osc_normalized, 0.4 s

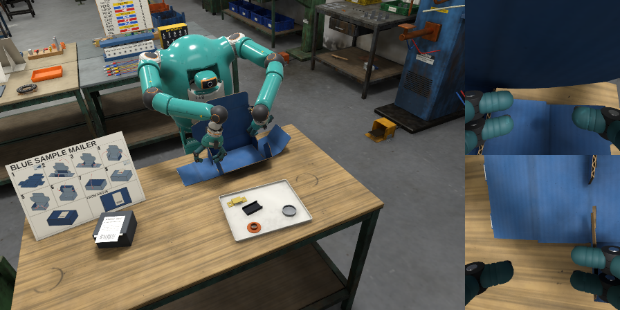R 537 -164 916, -13 -26 -96, 2 96 -27, 46, tips 0 -33 130, 12 31 130, -12 31 130. L 411 161 913, -60 32 -73, 1 92 39, 48, tips 0 33 129, 12 -32 131, -12 -32 130. Base. Camera 1584 -461 1739, -75 30 -59, 41 91 -7

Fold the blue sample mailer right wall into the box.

[-0.243, 0.004, -0.049, 0.000, 0.000, 0.000, 0.25, 0.000, 0.000, 0.000, 0.000, 0.000, 0.000, 0.000, 0.006, 0.001, 0.000, 0.000, 0.000, 0.000, 0.000, 0.000, 0.20, 0.000, 0.000, 0.000, 0.000, 0.000, 0.000, 0.000, 0.000, 0.000, 0.000, 0.000, 0.000]
